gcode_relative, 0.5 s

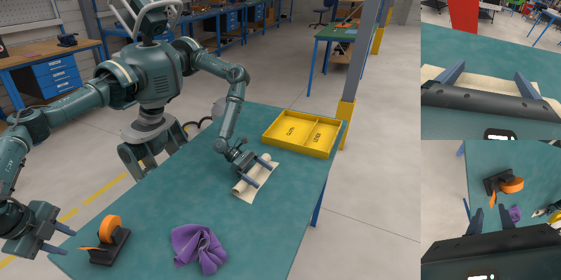R 311 -654 165, 7 42 -90, -31 87 38, 34. L 571 -42 27, 93 -4 -36, -5 -100 0, 110. Base. Camera 846 -793 693, -48 70 -53, 84 54 -5

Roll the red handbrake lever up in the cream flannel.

T2 G91 G1 X7.9 Y-0.3 Z-0.9
